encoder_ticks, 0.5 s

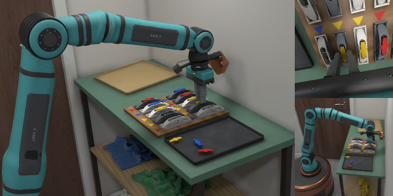R joints -3 12 96 0 71 0, 767 41 52, 0 0 -100, -6 100 0, 18. Camera -30 -1305 761, 36 84 -40, 90 -43 -9
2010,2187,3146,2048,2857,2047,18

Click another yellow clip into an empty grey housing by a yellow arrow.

2010,2187,3148,2048,2854,2047,0
